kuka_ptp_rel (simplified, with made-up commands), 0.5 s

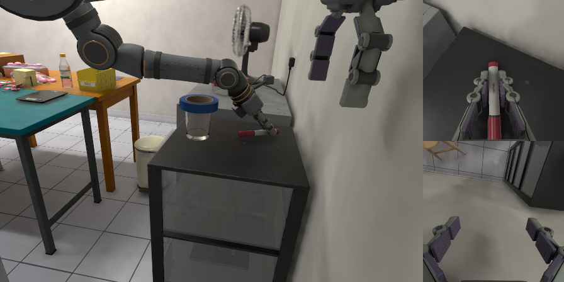R joints 53 -17 62 -9 -115 10, 623 -73 258, 2 3 -100, 2 100 3, 106. L joints 18 14 67 -1 -45 -159, 655 376 33, 64 23 -74, 34 -94 1, 15. Torso joints 878. Camera 479 -399 329, 0 91 -41, 100 2 6

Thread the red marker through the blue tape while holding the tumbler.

R: PTP_REL {A1 -10.75, A2 3.25, A3 14.19, A4 15.02, A5 4.24, A6 10.58}
R: GRIP(66.0)
L: PTP_REL {A1 0.44, A2 -0.63, A3 9.69, A4 6.84, A5 -14.71, A6 12.53}
L: GRIP(0.1)
